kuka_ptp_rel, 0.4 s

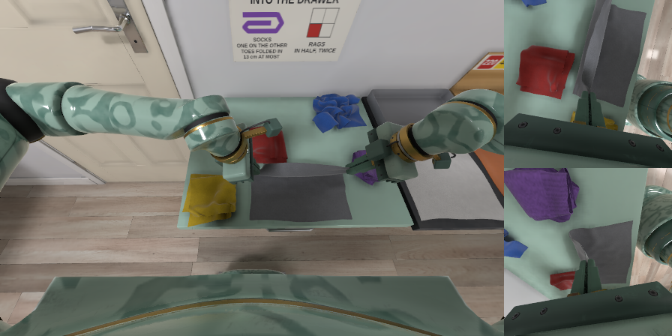R joints 97 76 -102 132 -116 68 -53, 399 -247 863, 15 34 -93, -99 2 -15, 2. L joints 90 26 -94 124 -140 82 -13, 398 -7 863, 15 -35 -92, -99 -4 -15, 2. Torso joints 254. Base. Head 0 60. Camera 168 0 1271, 50 0 -87, 0 -100 0

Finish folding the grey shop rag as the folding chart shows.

R: PTP_REL {A1 -5.46, A2 2.91, A3 -2.80, A4 4.25, A5 -8.16, A6 -5.74, A7 5.21}
R: GRIP(0.9)
L: PTP_REL {A1 -3.21, A2 -1.10, A3 -4.45, A4 3.53, A5 -9.27, A6 0.84, A7 5.91}
L: GRIP(0.0)
